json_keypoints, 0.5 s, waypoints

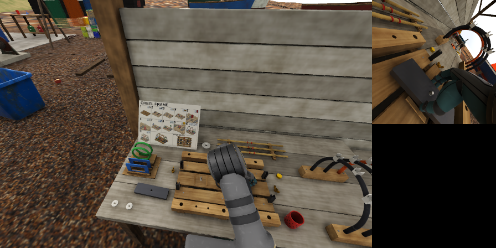R 469 -85 52, -9 -1 -100, 7 -100 0, 48, tips 14 10 105, 21 70 105, 6 70 105. Base. Camera 25 170 812, 75 10 -65, 13 -99 0
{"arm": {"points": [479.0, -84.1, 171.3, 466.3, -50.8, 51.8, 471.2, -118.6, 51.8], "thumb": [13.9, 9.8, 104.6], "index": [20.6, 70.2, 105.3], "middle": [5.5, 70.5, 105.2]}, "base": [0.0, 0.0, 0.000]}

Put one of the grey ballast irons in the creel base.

{"arm": {"points": [478.3, -81.7, 170.4, 469.3, -57.1, 50.4, 469.5, -109.7, 51.1], "thumb": [20.2, 62.8, 77.6], "index": [16.7, 32.2, 92.4], "middle": [5.5, 49.7, 99.5]}}
